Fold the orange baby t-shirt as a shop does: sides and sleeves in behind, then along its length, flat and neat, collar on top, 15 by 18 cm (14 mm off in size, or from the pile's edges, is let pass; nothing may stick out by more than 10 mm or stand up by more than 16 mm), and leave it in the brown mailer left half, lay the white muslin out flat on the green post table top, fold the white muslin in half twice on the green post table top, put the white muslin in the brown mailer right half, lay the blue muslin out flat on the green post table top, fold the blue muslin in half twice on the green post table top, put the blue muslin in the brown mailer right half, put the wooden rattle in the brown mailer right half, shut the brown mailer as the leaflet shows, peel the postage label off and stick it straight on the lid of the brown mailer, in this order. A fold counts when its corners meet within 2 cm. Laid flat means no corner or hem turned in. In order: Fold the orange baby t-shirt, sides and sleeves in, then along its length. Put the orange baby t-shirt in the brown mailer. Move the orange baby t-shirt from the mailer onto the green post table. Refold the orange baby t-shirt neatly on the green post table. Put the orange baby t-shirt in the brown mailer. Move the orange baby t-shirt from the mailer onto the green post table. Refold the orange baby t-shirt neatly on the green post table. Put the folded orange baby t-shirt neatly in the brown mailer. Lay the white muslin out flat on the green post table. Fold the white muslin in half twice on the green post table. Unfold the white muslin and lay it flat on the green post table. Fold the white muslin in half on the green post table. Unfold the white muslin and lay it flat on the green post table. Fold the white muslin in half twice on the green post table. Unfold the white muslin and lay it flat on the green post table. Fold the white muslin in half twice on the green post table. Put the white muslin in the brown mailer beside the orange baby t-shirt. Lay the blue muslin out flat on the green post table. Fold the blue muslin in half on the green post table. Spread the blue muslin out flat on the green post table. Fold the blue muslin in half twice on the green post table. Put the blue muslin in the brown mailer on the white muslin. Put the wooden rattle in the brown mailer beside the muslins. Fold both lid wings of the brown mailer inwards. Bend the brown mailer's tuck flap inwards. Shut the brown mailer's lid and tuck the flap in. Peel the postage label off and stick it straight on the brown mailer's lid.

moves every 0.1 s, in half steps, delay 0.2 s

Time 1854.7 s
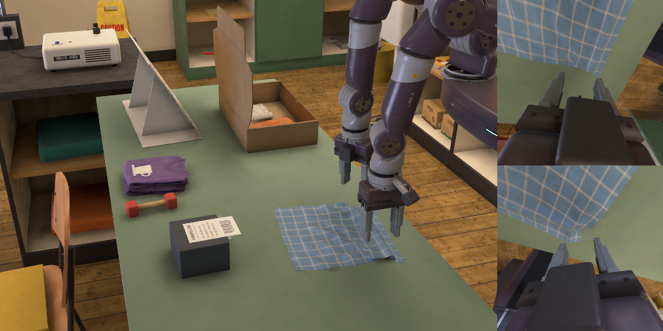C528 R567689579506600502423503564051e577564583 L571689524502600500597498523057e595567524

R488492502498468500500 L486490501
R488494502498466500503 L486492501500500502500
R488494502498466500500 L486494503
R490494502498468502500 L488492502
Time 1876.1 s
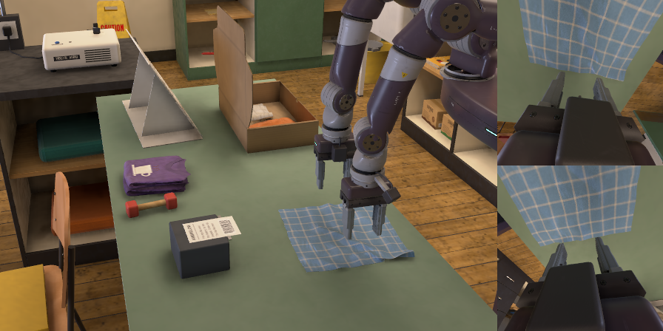C528 R553688576500600500401500487057e574565585 L562688524499600499598501518057e593569524

hold
hold
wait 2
L512500500500500500494
L524504499500502498484
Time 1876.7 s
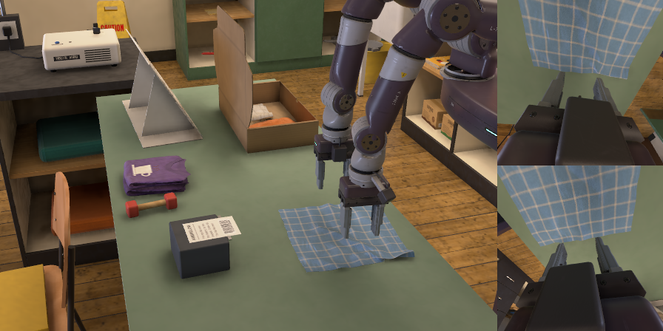C528 R553688576500600500401500487057e574565585 L561688524499600499599501515057e593569524

L536508497502502498500
L546510495502500498488
L552510494501500496500
L556514496501502496489
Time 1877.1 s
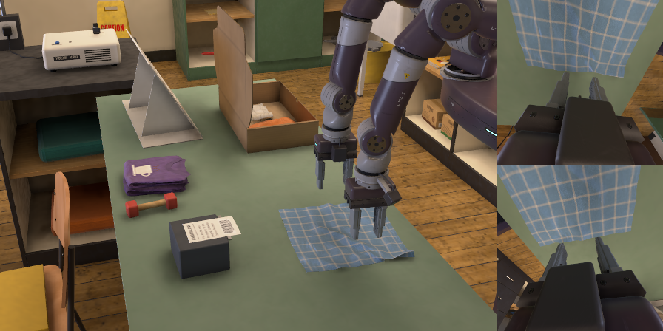C528 R553688576500600500401500487057e574565585 L567689523500600500599500514029e594568523

L557516497499502496500
L558516497498502498492
L561518499496500501500
L561518501494500503497
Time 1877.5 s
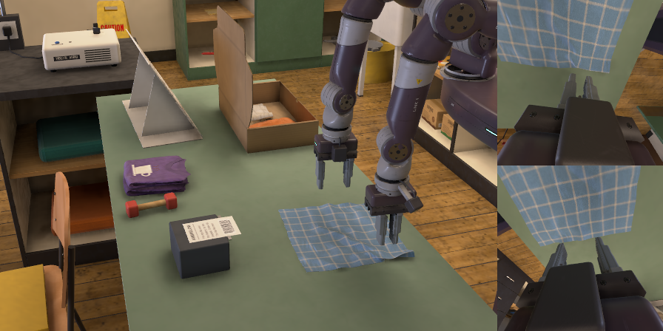C528 R553688576500600500401500487057e574565585 L579693522502600500599498513010e595569523

L551520501493500503500
L536522499493500503500
L523522502
L507520507498500500500
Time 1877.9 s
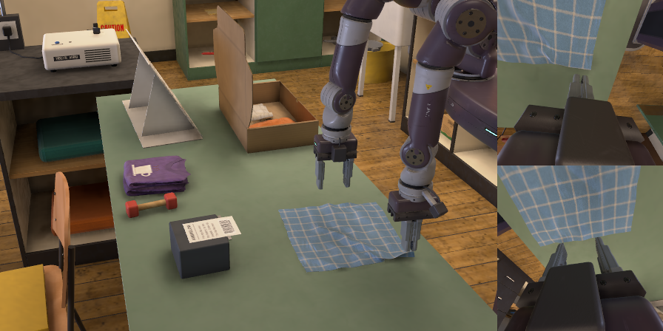C528 R553688576500600500401500487057e574565585 L590698522500600495599501513004e606574525

L501516508
L500510508
L500504510
L502504510
